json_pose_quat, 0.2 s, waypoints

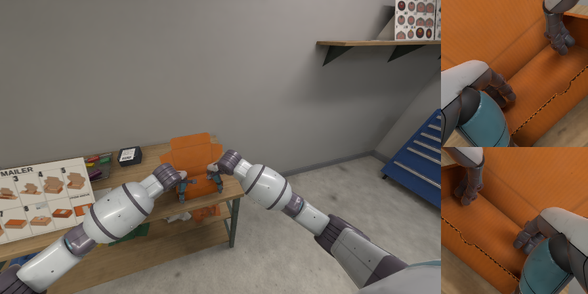R 671 -133 884, -6 -1 -100, 97 23 -6, 90, tips 22 3 153, 29 113 155, 6 113 155. L 665 40 880, -6 2 -100, -99 15 6, 90, tips 22 -3 153, 30 -114 155, 5 -114 155. Base. Head -15 37. Camera 149 -22 1534, 77 -21 -60, -26 -97 0
{"right": {"position": [0.671, -0.133, 0.884], "rotation": [0.019, -0.618, -0.785, 0.023], "gripper": 0.090, "thumb": [0.022, 0.003, 0.153], "index": [0.029, 0.113, 0.155], "middle": [0.006, 0.113, 0.155]}, "left": {"position": [0.665, 0.040, 0.880], "rotation": [0.015, 0.653, -0.757, -0.027], "gripper": 0.090, "thumb": [0.022, -0.003, 0.153], "index": [0.030, -0.114, 0.155], "middle": [0.005, -0.114, 0.155]}, "base": [0.000, 0.000, 0.000], "head": [-0.263, 0.645]}

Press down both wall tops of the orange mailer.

{"right": {"position": [0.668, -0.133, 0.915], "rotation": [0.026, -0.618, -0.786, 0.017], "thumb": [0.022, 0.002, 0.153], "index": [0.030, 0.113, 0.155]}, "left": {"position": [0.659, 0.035, 0.912], "rotation": [0.019, 0.666, -0.746, -0.024], "index": [0.030, -0.113, 0.155], "middle": [0.006, -0.114, 0.155]}}
